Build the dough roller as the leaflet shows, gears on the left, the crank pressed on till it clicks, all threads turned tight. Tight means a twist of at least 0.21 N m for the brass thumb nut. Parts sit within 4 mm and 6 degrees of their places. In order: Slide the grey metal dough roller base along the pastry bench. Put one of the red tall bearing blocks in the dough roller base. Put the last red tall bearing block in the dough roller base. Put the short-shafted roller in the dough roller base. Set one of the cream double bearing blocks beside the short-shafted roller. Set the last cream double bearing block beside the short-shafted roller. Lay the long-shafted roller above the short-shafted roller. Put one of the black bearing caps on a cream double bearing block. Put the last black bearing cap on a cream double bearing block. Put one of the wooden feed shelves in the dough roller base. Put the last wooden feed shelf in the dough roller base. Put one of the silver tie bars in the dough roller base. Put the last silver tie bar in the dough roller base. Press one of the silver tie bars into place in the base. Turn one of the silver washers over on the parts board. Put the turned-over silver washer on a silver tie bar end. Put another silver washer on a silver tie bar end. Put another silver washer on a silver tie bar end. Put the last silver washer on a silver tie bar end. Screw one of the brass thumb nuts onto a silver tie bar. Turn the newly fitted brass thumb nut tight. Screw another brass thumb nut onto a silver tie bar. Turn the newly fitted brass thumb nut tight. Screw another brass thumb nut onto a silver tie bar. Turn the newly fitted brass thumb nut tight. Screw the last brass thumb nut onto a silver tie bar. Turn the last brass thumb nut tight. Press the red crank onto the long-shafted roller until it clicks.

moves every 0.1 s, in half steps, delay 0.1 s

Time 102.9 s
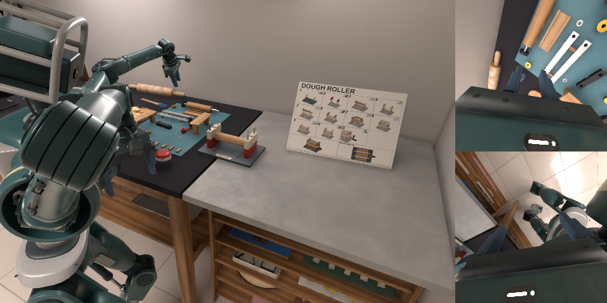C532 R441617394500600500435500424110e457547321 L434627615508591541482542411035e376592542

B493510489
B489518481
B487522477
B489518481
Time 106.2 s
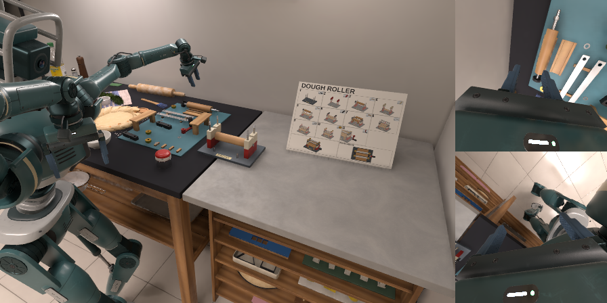C532 R404617409500600500417500444110e399547335 L457631627518591538459542419045e382593570

L500574500
L500576500
L500576500
L500572500
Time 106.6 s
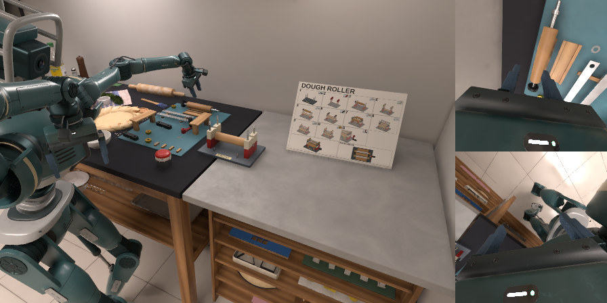C532 R404617409500600500417500444110e399547335 L457647628518590539459543419045e381596570

L500562500
L502548501
L504536505
L504530509
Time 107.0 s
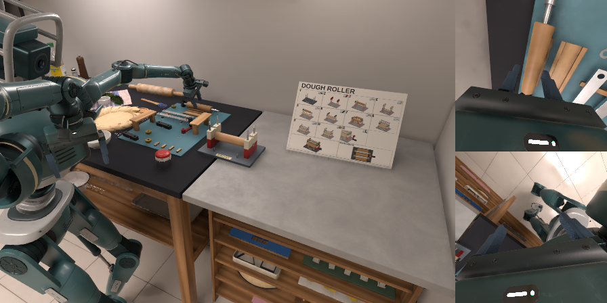C532 R404617409500600500417500444110e399547335 L457661628518590538459543419045e382599570

L504526509
L504520509
L503512506
hold
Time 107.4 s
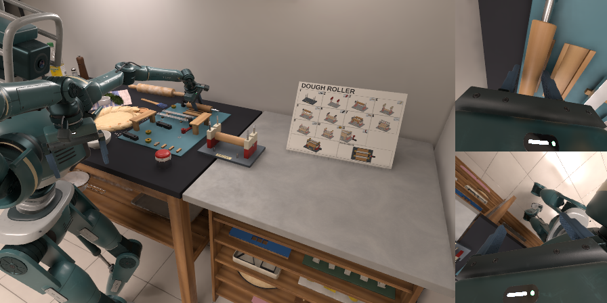C532 R404617408500600500417500444110e399547335 L458666629518591538459542419045e386600569

hold
L502510505500500500460
L502510505501498498460
L503510506503498499460
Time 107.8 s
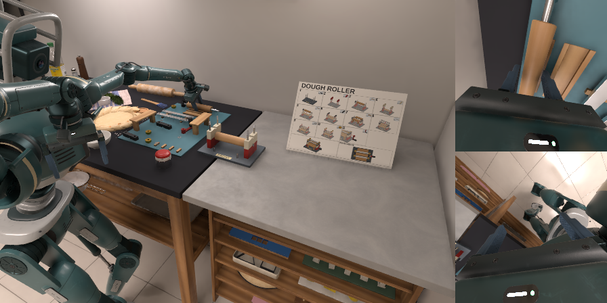C532 R404617408500600500417500444110e399547335 L458666629518591537459541419042e386601569

L503510506503500499465
hold
hold
L502488505
